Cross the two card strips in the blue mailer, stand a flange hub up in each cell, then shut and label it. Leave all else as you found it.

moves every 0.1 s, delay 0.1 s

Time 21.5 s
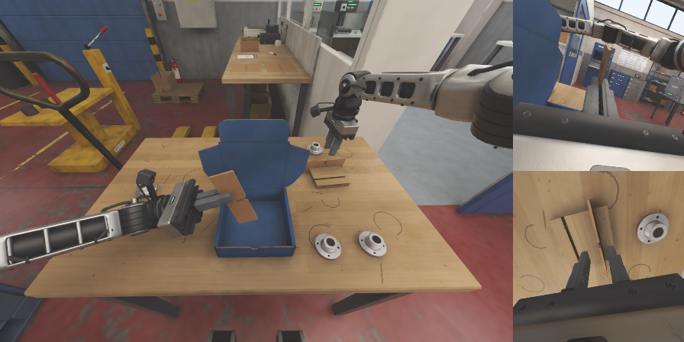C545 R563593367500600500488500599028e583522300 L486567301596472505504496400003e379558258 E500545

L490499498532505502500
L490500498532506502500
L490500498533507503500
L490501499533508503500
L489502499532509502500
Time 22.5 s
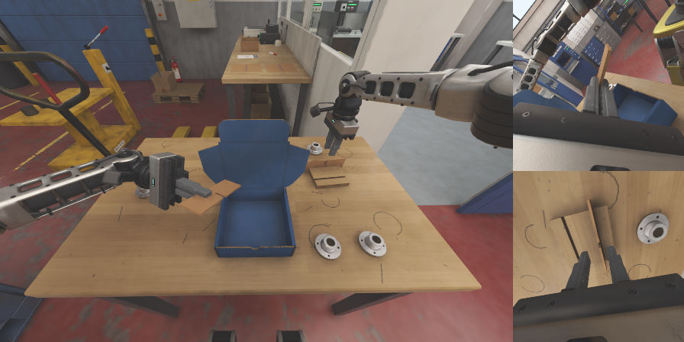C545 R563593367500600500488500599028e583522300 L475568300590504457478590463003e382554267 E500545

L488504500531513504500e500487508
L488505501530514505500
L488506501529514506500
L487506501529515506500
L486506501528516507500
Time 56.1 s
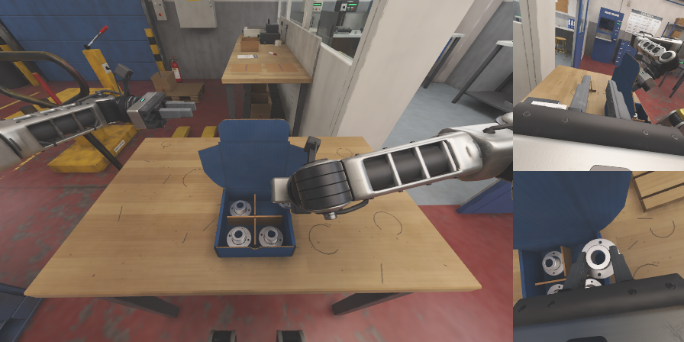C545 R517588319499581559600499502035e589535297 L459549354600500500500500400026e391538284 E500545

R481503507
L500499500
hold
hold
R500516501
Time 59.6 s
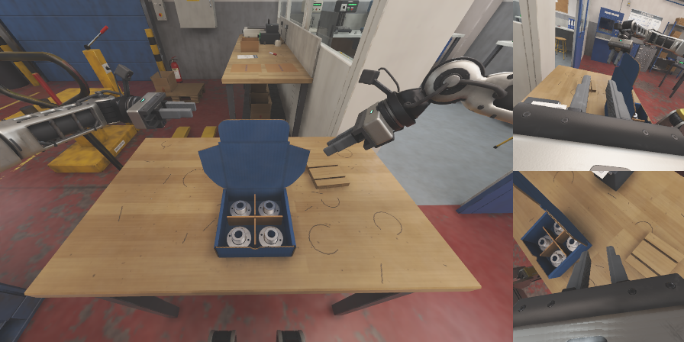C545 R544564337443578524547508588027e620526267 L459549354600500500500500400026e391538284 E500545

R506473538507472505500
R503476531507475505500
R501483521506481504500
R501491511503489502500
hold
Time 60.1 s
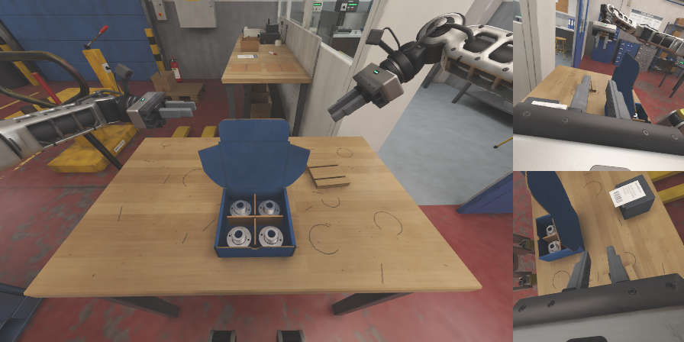C545 R547551353430571502503501600027e606524284 L459548354600500500500500400026e391538284 E500545

R500499500501500500500
R500500500
hold
B498500500
B490500501
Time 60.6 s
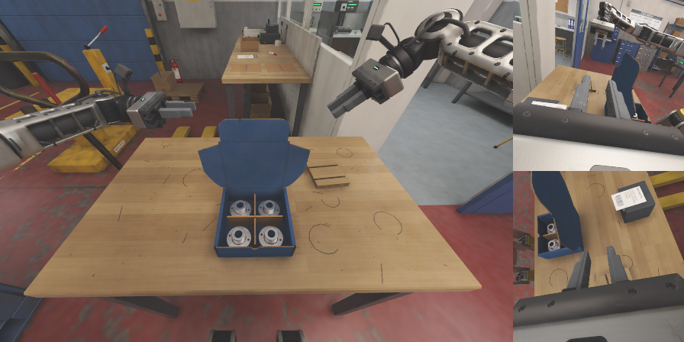C545 R547550354429571500500500600027e605524285 L459548354600500500500500400026e391538284 E500545

B475500502
B461500503
B453500503
B456500502
B469500502
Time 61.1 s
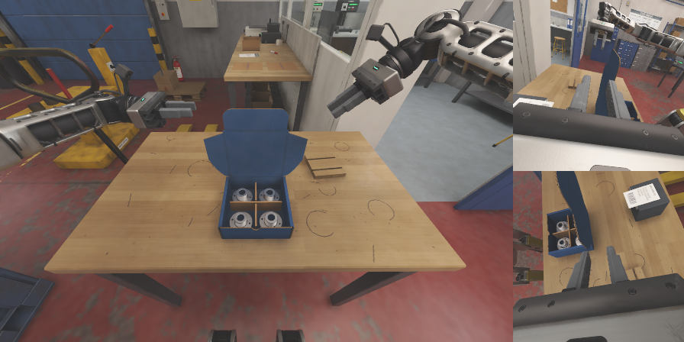C545 R547550354429571500500500600027e605524286 L459548355600500500500500400026e391538285 E500545

B487500501
hold
hold
hold
hold
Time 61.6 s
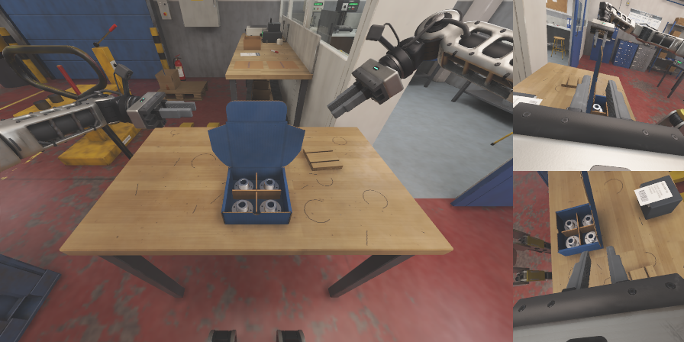C545 R547550354429571500500500600027e605524285 L459549354600500500500500400026e391538284 E500545

hold
hold
hold
hold
R494506500 L516500499
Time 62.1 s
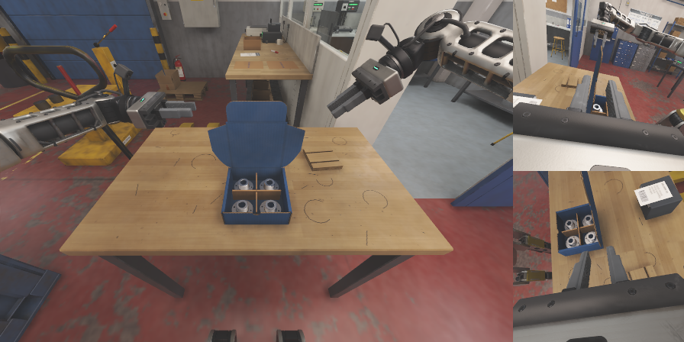C545 R547550354429571500500500600027e605524286 L459548354600500500500500400026e391538284 E500545

R487513500 L532500499
R481519499 L540500499
R479522499 L538500499
R480521499 L533500499
R484516500 L528499499
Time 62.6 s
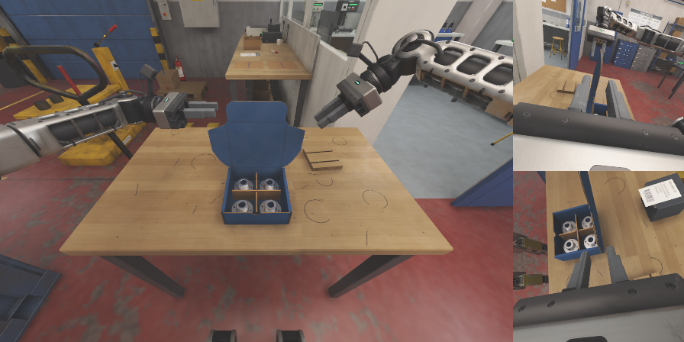C545 R539559354429571500500500600027e604527287 L475548354600500500500500400026e394538287 E500545

R491508500 L523499500
L519500500
R500500500 L511500500
L504500500500500500474
hold
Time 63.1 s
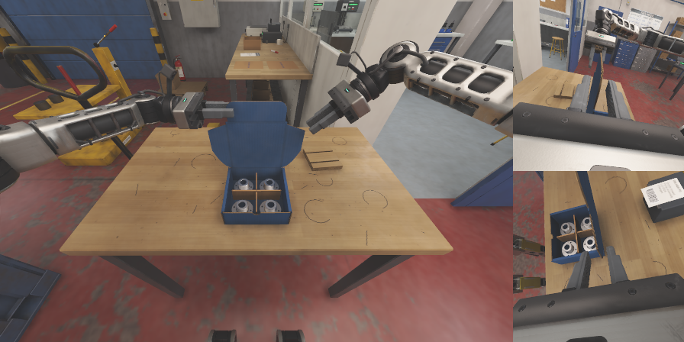C545 R535562354429571500500500600027e603529288 L485548354600500500500500400026e398539290 E500545

hold
hold
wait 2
L500500499503499500500
L500501495519499500500
L500502490537500500500
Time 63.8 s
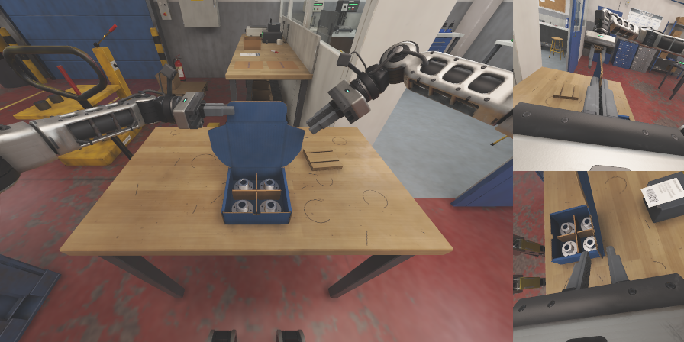C545 R536562354429571500500500600027e603529288 L485548354600500500500502400002e398539290 E500545

L500505488546500500500
L500507489548499500500e492512490
L500509490548499500500e494514491
L500511491548500500500e496515492
L500512493548500500500
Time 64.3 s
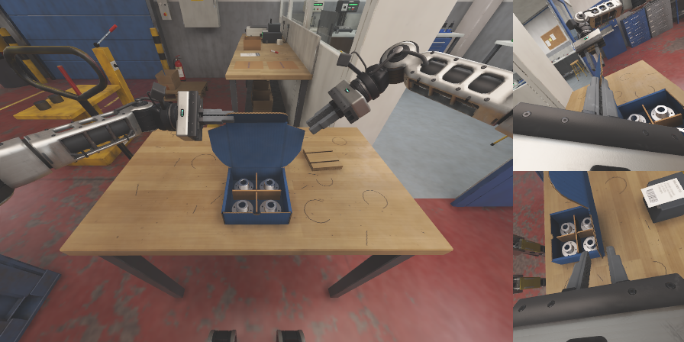C545 R536562354429571500500500600027e603529288 L485551348600500500500571430002e394545286 E500545

L500513496548500500500
L500514498548500500500
L500514500548500500500
L500513502548500500500
L500512504547500500500
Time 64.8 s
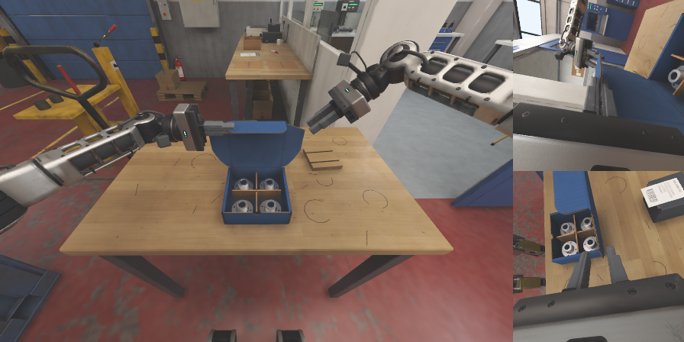C545 R536562354429571500500500600027e603529288 L485558346600501500499600510002e395554283 E500545

L500511506548500500500
L500509508545500500500e510511502
L500505505529500499500
L500501502511500499510
hold
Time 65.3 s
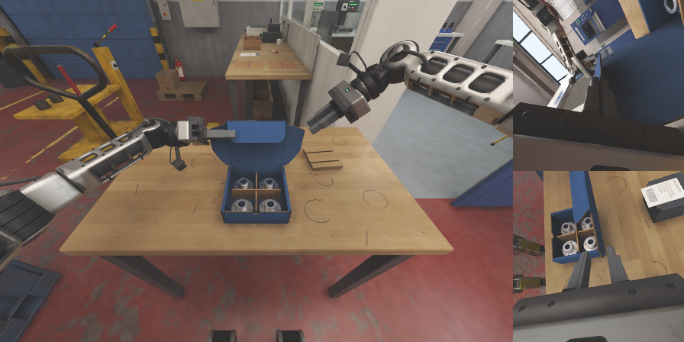C545 R536562354429571500500500600027e603529288 L485563348600500500500566575002e399561283 E500545

hold
hold
hold
hold
L498502500
L486502500
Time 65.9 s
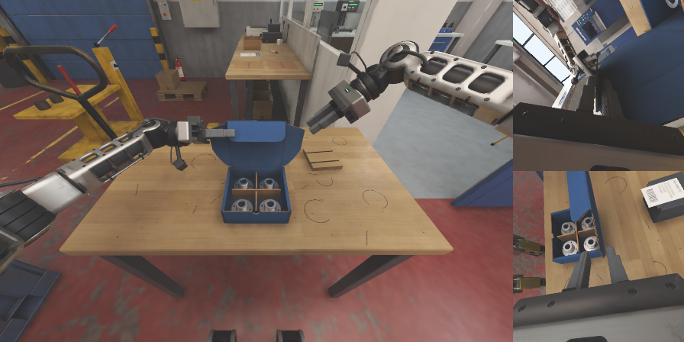C545 R536562354429571500500500600027e603529288 L485563348600499500500564577012e399561283 E500545

L472502500501500502500
L467502496506502507500
L471502492511505514500
L475499490516507520500
L475497492520508522514
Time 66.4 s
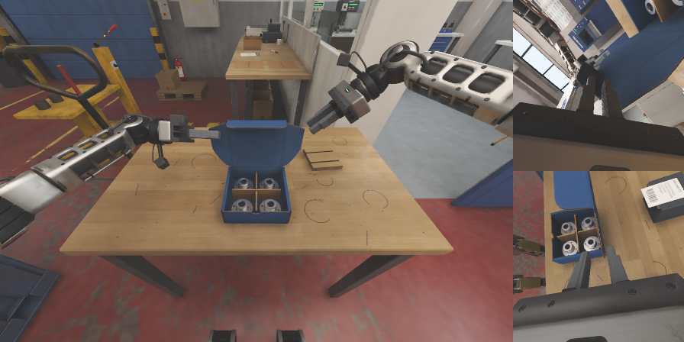C545 R536562354429571500500500600027e603529288 L473563347599510497497557582012e394557280 E500545

L477496502521509523500
L482497512521509524500
L489497519521509524500
L495499520520508523500
L499499515517507520500
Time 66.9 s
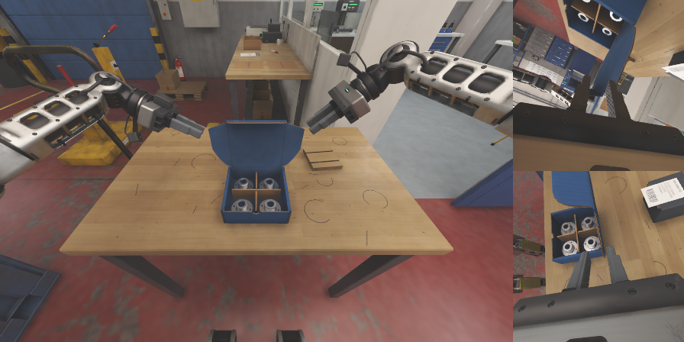C545 R536562354429571500500500600027e603529288 L462562349586552494494520598026e393544285 E500545

L500500508513505516500
L500500503507503509500
hold
L500501500500500501500
hold
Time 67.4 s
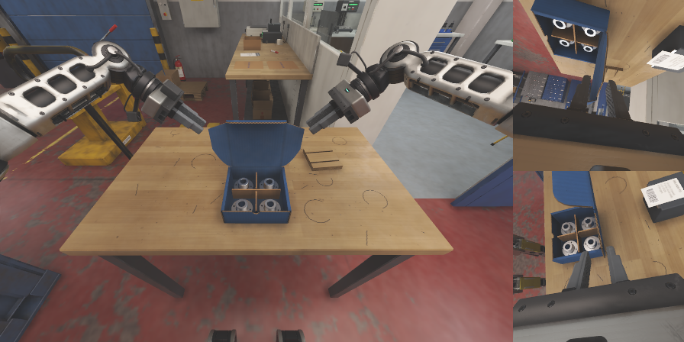C545 R536562354429571500500500600027e603529288 L462562354571570500500500600026e396538289 E500545

hold
R491509501 L509508502
R483517502 L518517504
R481520501499501500500 L520521503
R484516501 L516516501
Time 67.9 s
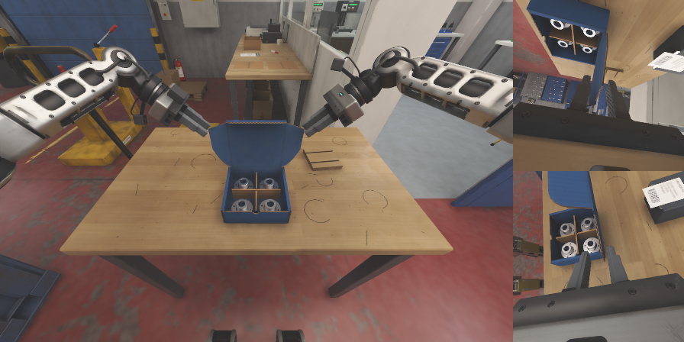C545 R532565354429571500500500600027e601530289 L466565355571571500500500600026e398539290 E500545

R490509500500500500500 L509509499
R497503500500500500474 L503503500500500500474
R500500500
L500499500
hold
